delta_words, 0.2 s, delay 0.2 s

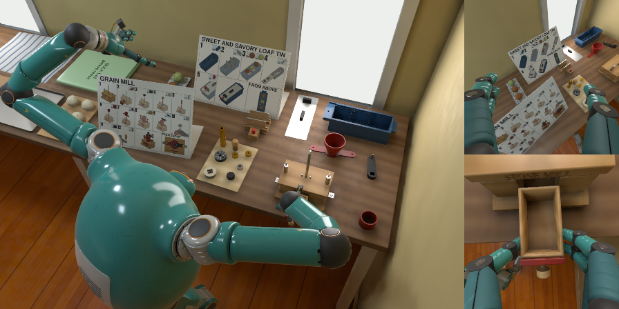R 171 1289 772, 15 91 39, 93 0 -36, 52, tips 0 -35 145, 12 35 147, -12 35 147. L -339 826 1141, 59 61 52, 54 18 -83, 126, tips 0 75 145, 12 -74 147, -12 -74 147. Base. Camera 1338, -3 77 63, 100 4 0

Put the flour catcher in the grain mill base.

R right 3 down 2 away 5 tipaway 0 close 15t500519495i500485497m500485497 L up 1 near 1 tipaway 0 B500500500
